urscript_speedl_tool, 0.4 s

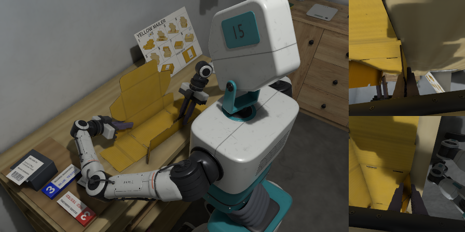R 41 979 960, -34 88 -33, 72 2 -69, 20. L -201 981 936, 63 50 59, -71 8 69, 3. Base. Camera 1025, 0 70 71, 100 0 0

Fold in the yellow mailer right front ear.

speedl(in_tool([0.015, -0.004, -0.024, 0.00, -0.02, 0.00]), a=5) # right
rq_move(215) # right
speedl(in_tool([0.001, 0.000, -0.001, 0.00, 0.00, 0.00]), a=5) # left
rq_move(255) # left
set_base([0.000, 0.000, 0.000])
